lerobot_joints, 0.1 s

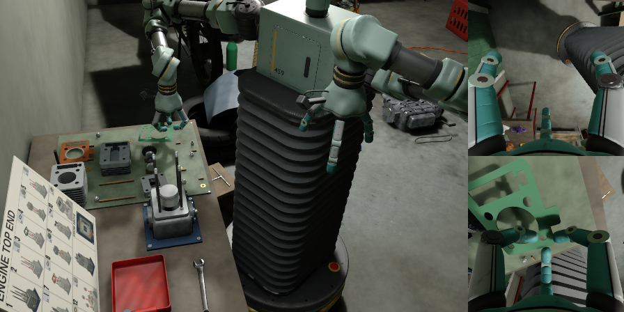R joints 66 80 -96 137 -141 88 38, 278 -356 50, 0 0 -100, -100 5 0, 26, tips 0 -22 132, 18 10 132, -17 10 132. L joints 125 63 -91 123 -109 135 -76, 338 300 387, 0 0 -100, 0 -100 0, 142, tips 0 82 147, 71 -41 147, -71 -41 147. Torso joints 380. Base. Camera 1050 670 971, -57 -53 -63, -70 71 3
{"right_j1.pos": 66.2, "right_j2.pos": 79.8, "right_j3.pos": -95.7, "right_j4.pos": 137.0, "right_j5.pos": -140.8, "right_j6.pos": 88.1, "right_j7.pos": 38.1, "right_grip.pos": 18, "right_thumb_x.pos": 0.0, "right_thumb_y.pos": -22.1, "right_thumb_z.pos": 132.3, "right_index_x.pos": 17.7, "right_index_y.pos": 10.1, "right_index_z.pos": 132.0, "right_middle_x.pos": -17.2, "right_middle_y.pos": 10.4, "right_middle_z.pos": 132.0, "left_j1.pos": 125.4, "left_j2.pos": 62.6, "left_j3.pos": -90.6, "left_j4.pos": 122.7, "left_j5.pos": -109.2, "left_j6.pos": 134.9, "left_j7.pos": -75.7, "left_grip.pos": 100, "left_thumb_x.pos": 0.0, "left_thumb_y.pos": 82.0, "left_thumb_z.pos": 146.6, "left_index_x.pos": 71.1, "left_index_y.pos": -41.0, "left_index_z.pos": 146.5, "left_middle_x.pos": -71.1, "left_middle_y.pos": -41.0, "left_middle_z.pos": 146.5, "t1.pos": 380.1, "forward.pos": 0.0, "left.pos": 0.0, "turn_left.pos": 0.0}

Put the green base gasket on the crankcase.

{"right_j1.pos": 73.0, "right_j2.pos": 74.1, "right_j3.pos": -89.6, "right_j4.pos": 139.5, "right_j5.pos": -136.3, "right_j6.pos": 100.5, "right_j7.pos": 46.5, "right_grip.pos": 8, "right_thumb_x.pos": 0.0, "right_thumb_y.pos": -17.0, "right_thumb_z.pos": 129.4, "right_index_x.pos": 11.5, "right_index_y.pos": 6.3, "right_index_z.pos": 127.9, "right_middle_x.pos": -11.0, "right_middle_y.pos": 6.3, "right_middle_z.pos": 127.9, "left_j1.pos": 125.4, "left_j2.pos": 62.6, "left_j3.pos": -90.7, "left_j4.pos": 122.6, "left_j5.pos": -109.2, "left_j6.pos": 134.9, "left_j7.pos": -75.7, "left_grip.pos": 100, "left_thumb_x.pos": 0.0, "left_thumb_y.pos": 82.0, "left_thumb_z.pos": 146.6, "left_index_x.pos": 71.1, "left_index_y.pos": -41.0, "left_index_z.pos": 146.5, "left_middle_x.pos": -71.1, "left_middle_y.pos": -41.0, "left_middle_z.pos": 146.5, "t1.pos": 380.1, "forward.pos": 0.1, "left.pos": 0.0, "turn_left.pos": 0.0}
